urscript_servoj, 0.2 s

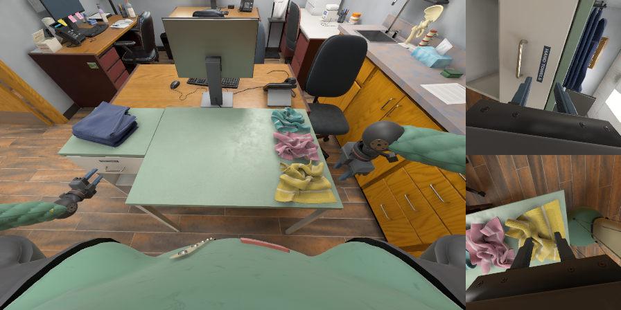R joints 64 91 -84 141 75 -77 -37, 429 -425 971, 0 1 -100, -100 2 0, 44. L joints 62 87 -126 96 -83 -49 80, 535 741 758, 96 -2 -27, 27 -1 96, 45. Torso joints 761. Base. Head 0 54. Camera 128 1 1510, 58 0 -81, 0 -100 0
servoj([1.1127, 1.5907, -1.4644, 2.4583, 1.3008, -1.3366, -0.6491]) # right
rq_move(154) # right
servoj([1.0829, 1.5201, -2.1941, 1.6753, -1.4441, -0.8506, 1.3916]) # left
rq_move(151) # left
set_torso([0.761])
set_base([0.000, 0.000, 0.0000])
set_head([-0.0016, 0.9486])

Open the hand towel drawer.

servoj([1.0975, 1.6197, -1.4743, 2.4639, 1.2873, -1.3134, -0.6667]) # right
servoj([1.0071, 1.4032, -2.2062, 1.5490, -1.4226, -0.9697, 1.4451]) # left
set_base([0.000, 0.000, -0.0004])
